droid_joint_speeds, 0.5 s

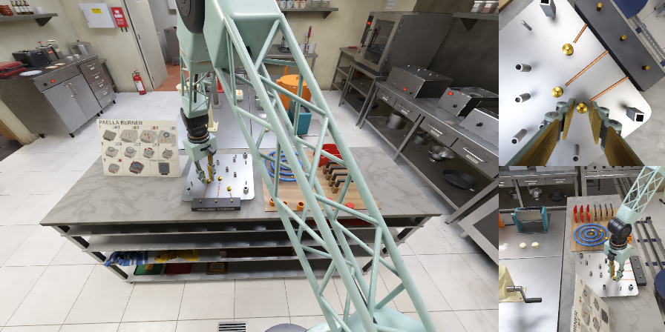R joints -30 45 98 0 37 167, 729 400 53, 0 0 -100, -68 73 0, 32. Torso joints 169. Camera 63 208 726, 75 -2 -67, -3 -100 0

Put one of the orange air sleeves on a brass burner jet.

[0.01, -0.11, 0.00, 0.00, 0.12, -0.01, 0.82, 0.000]
